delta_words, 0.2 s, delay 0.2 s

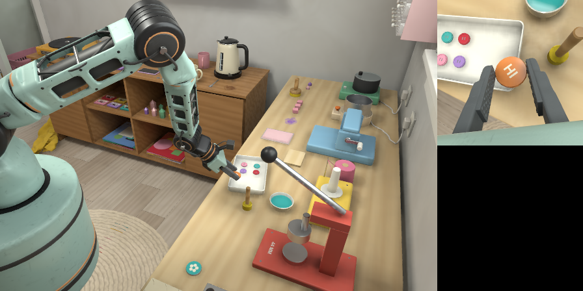R 60 687 847, 68 73 8, 12 0 -99, 36. Camera 768, 0 56 83, 100 0 0

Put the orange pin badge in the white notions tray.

R right 5 down 20 away 52 ccw 1 tipleft 1 close 9
